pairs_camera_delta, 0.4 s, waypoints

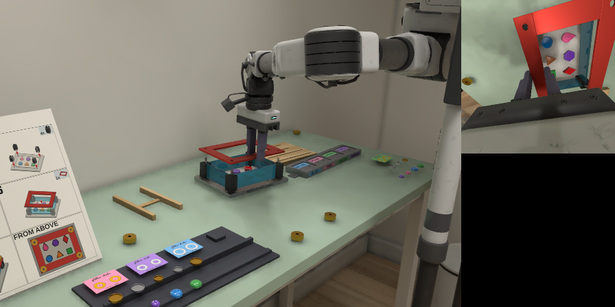R 64 1 1282, -4 95 31, -62 -26 74, 26. Base. Camera 499, 3 -95 -32

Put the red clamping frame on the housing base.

position x=+2 y=+8 z=+5 rotation rx=+0.6 ry=+0.2 rz=+0.0 grip=-10 | base forward=+0 left=+0 turn_left=+0.0
